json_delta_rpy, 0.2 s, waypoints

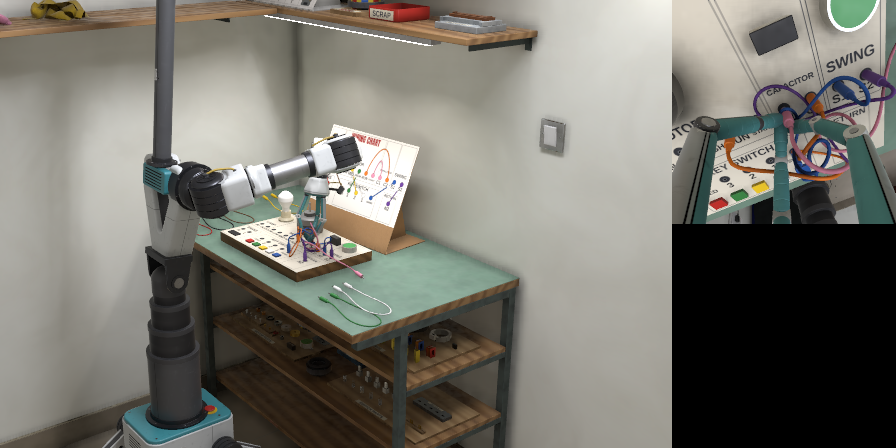R 500 -41 886, -25 -9 -96, -75 -61 25, 1, tips 0 -7 198, -1 10 197, -4 -2 197. Base. Camera -1109 -2290 1935, 57 75 -34, 79 -61 0

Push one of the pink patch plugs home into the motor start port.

{"arm": {"position": {"x": -1.5, "y": -2.8, "z": -7.1}, "rotation": {"roll": -0.2, "pitch": 0.2, "yaw": 0.0}, "grip": 0.15, "thumb": {"thumb_x": 0.0, "thumb_y": 19.8, "thumb_z": -7.7}, "index": {"index_x": -17.7, "index_y": -20.4, "index_z": -11.9}, "middle": {"middle_x": 23.8, "middle_y": -9.0, "middle_z": -11.2}}, "base": {"forward": 0.2, "left": -0.1, "turn_left": 0.0}}
